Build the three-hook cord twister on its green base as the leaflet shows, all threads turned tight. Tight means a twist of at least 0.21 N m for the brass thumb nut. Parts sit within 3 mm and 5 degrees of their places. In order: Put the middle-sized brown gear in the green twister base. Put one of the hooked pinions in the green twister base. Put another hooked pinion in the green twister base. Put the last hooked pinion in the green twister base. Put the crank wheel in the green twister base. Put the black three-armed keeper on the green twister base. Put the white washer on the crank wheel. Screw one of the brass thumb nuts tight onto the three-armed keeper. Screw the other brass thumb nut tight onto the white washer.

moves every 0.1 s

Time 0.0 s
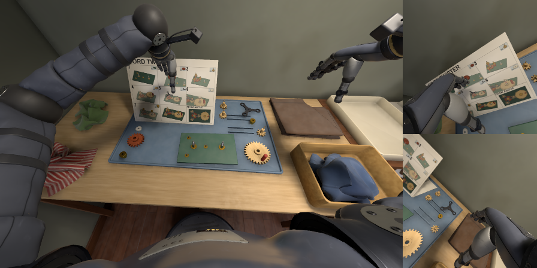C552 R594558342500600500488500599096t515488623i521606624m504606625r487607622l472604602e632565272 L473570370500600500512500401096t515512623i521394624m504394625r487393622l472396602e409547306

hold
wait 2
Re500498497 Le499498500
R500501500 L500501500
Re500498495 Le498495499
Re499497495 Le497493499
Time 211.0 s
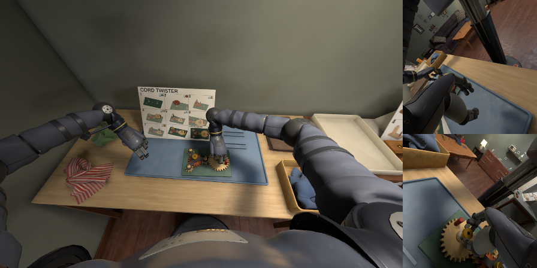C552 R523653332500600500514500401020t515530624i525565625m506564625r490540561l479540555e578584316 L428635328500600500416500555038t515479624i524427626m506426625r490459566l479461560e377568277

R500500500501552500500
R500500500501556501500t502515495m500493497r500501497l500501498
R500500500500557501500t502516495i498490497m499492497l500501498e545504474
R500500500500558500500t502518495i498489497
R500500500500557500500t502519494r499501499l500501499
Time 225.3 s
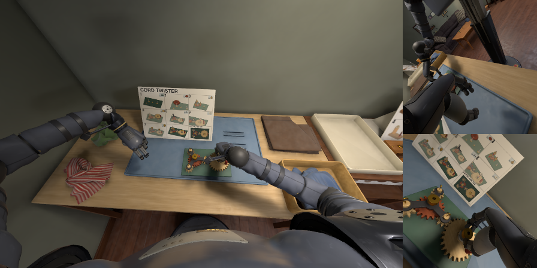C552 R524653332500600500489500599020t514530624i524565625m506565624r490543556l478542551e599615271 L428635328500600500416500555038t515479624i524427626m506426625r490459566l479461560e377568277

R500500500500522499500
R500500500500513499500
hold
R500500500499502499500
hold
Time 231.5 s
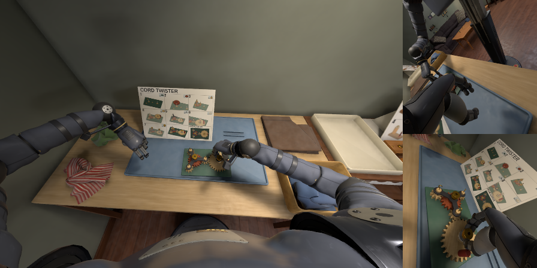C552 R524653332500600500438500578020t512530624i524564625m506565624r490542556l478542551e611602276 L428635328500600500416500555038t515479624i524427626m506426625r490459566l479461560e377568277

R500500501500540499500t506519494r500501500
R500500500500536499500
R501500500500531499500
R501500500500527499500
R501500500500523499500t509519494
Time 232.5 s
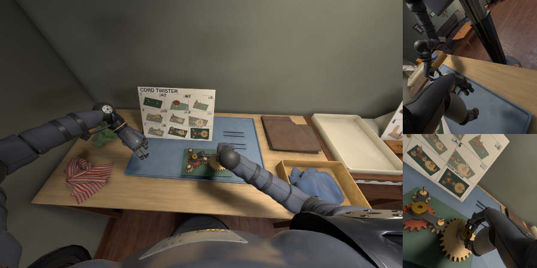C552 R524653332501600500512499599018t511531623i524565625m506563624r490543556l478542551e589622267 L428635328500600500416500555038t515479624i524427626m506426625r490459566l479461560e377568277

hold
Rt510517495m500495498
R499500500499499500500t505508498i499495499m500498499
R499500500499496500500t500499500i500501500m500501500
R499500500500491500500t500498500i500502500m500502500
R499500500500481500500t500497500i500503500m500503500e523486505
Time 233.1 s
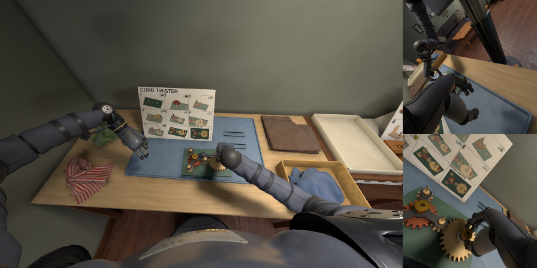C552 R524653332501600500505500600022t510529623i524567625m505565624r490543556l478542551e591621267 L428635328500600500416500555038t515479624i524427626m506426625r490459566l479461560e377568277

R500500500500473500500t501496500i500504500m500503500
R501500500500481501500t502494500m500505500r500498502l500499501
R501500500500491501500t503496501m501504501r500498506l501498505
R500500500500487500500t503497501r500500505l500498504
R500500500500480500500r500500503l501498504
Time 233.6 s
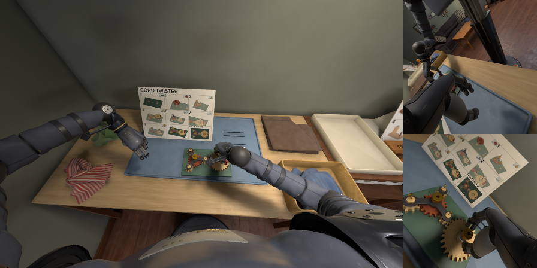C552 R524654332501600500471500596033t513523624i524571625m506571625r490541561l478540555e602613270 L428636328500600500416500555038t515479624i524427626m506426625r490459566l479461560e377568277

R501500501500485500500r500500502l501499504
Rt501500500i499501500m500501500r500500502l501499504
Rr500500502l500500503
Rr500500502
Rt500505500i500495500m500496500r500499503
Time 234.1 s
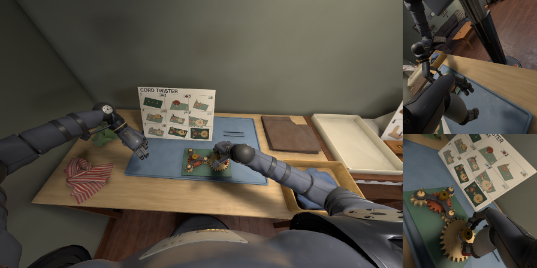C552 R524654332501600500458500591034t515522624i523571625m506572625r490541564l478539559e605610271 L428636328500600500416500555038t515479624i524427626m506426625r490459566l479461560e377568277

Rt500511500i500489500m500489500
Rt501510498i500495499m500496499r500500501
Rt500502500i500497500m500498500
Rt501511497i499493498m500496498
Rt502525492i498485496m499487496r500500497l501501498
Rt505538483i497479492m499482492
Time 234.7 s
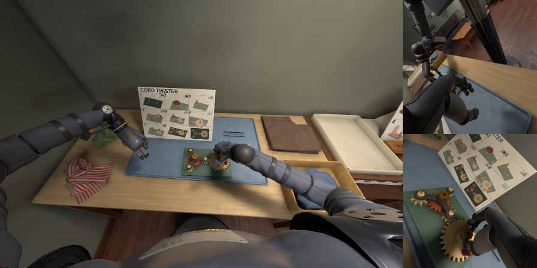C552 R524654332501600500458500591020t515529624i524565626m506564625r490541565l479539559e605610271 L428636328500600500416500555038t515479624i524427626m506426625r490459566l479461560e377568277

Rt505538482i497479492m499483492r500500497l501500497
R500499500500501500500t505539481i497478491m499483492r500500497l500500498
R500499500500505500500l500500498
R500500500500509500500t504537482i496479492r500500497l500500498
R500500500500513500500t504535484m500485494l501501498
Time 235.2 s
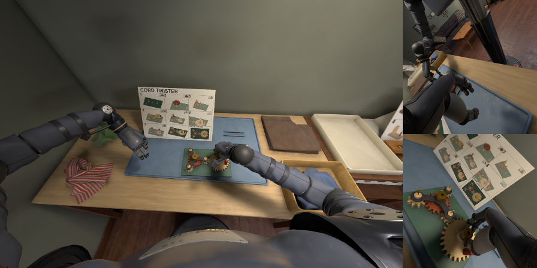C552 R524654332501600500465500594018t514531624i525564625m505563624r490540561l479540555e603612270 L428636328500600500416500555038t515479624i524427626m506426625r490459566l479461560e377568277

R500500500500516500500t505533486i496481493m501486494r500501497l501501498
R500500500500516500500t506531487i497482494l500501498
R501500500500514500500t507528488i498484494m500486494r500501498l500500498
R501500500500511500500t508526490i498485495m499487495r500501498l500500498
R501500500500509499500t510525491i497487495l500501498
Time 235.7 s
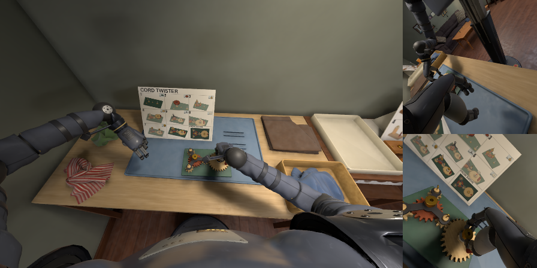C552 R524654332500600500491500600018t510531624i525562625m506564625r490542557l479541552e596618267 L429636328500600500416500555038t515479624i524427626m506426625r490459566l479461560e377568277

R501500500500507499500t510524492m499488495r499501499
R501500499500506500500t511524492i496488496r499501499
R502500499500505500500t512524492i497488496e497501502
R502500499499504500500t513525491m499487495
R502500500499504500500t513526490i497486495m499486494
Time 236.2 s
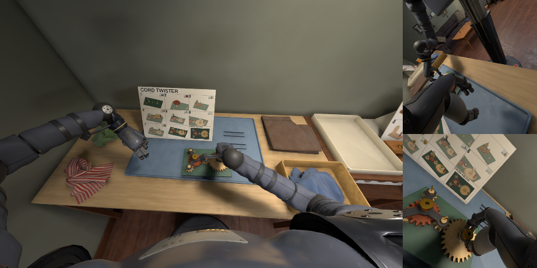C552 R523653332500600500500500600019t510530624i524563625m506565625r490543556l478542551e594619268 L429636328500600500416500555038t515479624i524427626m506426625r490459566l479461560e377568277

R502500500500504499500t513528490m500485494
R502500499500504499500t514529489i497485495
R502500499500503500500t514529488i496484494m500485493
R502500500500503500500m499484493
R502500500500503500500t515528489
